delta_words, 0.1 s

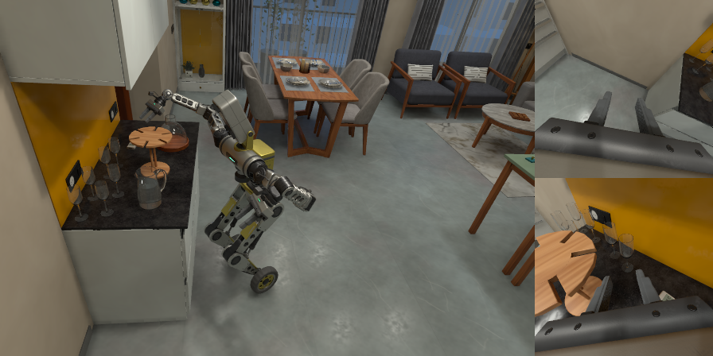R -668 951 1928, -56 54 -62, -79 -13 60, 42. L -25 873 975, -72 64 -27, -35 0 94, 42. Base. Camera 1211, 5 57 82, 100 -9 0

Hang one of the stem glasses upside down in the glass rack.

R left 29 down 46 near 2 cw 5 tipright 2 L right 0 B500500500
